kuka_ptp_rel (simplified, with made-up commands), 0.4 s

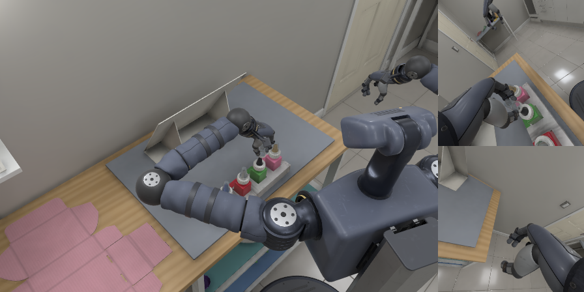R joints 104 80 -83 117 82 -75 33, 491 -350 1113, 0 0 -100, 99 10 0, 40, tips 15 19 124, 24 74 125, 6 75 125, -10 40 66, -22 39 59. L joints 96 58 -85 126 98 -59 1, 418 113 1056, 0 0 -100, -38 93 0, 17, tips 15 -31 124, 24 -63 125, 6 -61 125, -10 -42 56, -22 -41 51. Torso joints 693. Base. Camera -320 514 1985, 64 -21 -74, -31 -95 1

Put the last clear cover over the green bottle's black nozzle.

R: PTP_REL {A1 -0.02, A2 -0.06, A3 -0.02, A4 -0.09, A5 -0.01, A6 0.02, A7 -0.02}
L: PTP_REL {A1 -0.34, A2 -0.14, A3 -0.18, A4 -0.10, A5 -0.40, A6 0.26, A7 -0.02}
L: GRIP(1.6)
